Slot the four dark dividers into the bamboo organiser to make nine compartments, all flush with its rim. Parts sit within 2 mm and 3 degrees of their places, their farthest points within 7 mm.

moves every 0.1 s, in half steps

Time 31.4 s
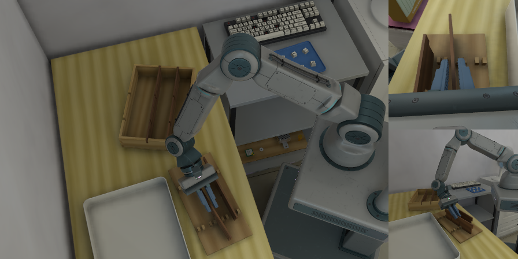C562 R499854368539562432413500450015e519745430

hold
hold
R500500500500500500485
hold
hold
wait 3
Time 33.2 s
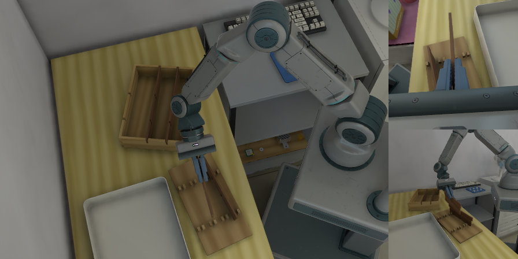C562 R491830384514562423402500482005e537725438

R460504596500558500500
R458504596500558500500
R458502596500560500500
R458502596500560500500
R460502596500558500500
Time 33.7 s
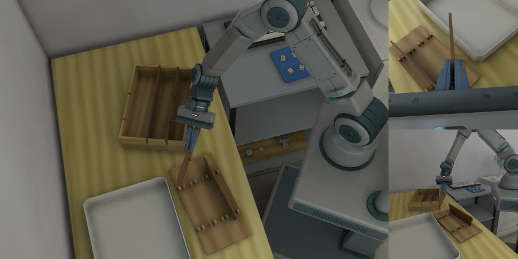C562 R480831409472562426407501536005e547723450

R460502596500558500500
R460502596502558500500
R460504596502558500500
R458502596500558500500
R458502598500560502500
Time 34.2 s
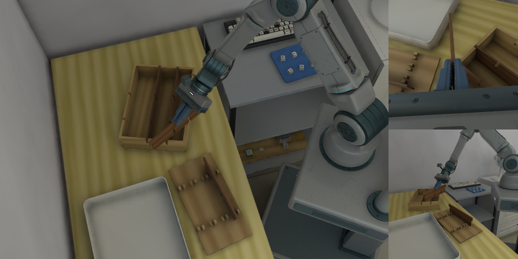C562 R470832432442562448434501575005e554722458

R460502598500560502500
R460502596502558500500
R458502596502558500500
R460502596502558500500
R463504589500554500500
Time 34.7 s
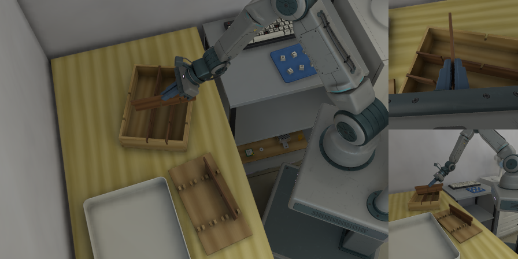C562 R459832458423562485482501598005e553723458

R466508576502548502500
R477518549502532502500
R488524523502516502500
R496518509
hold
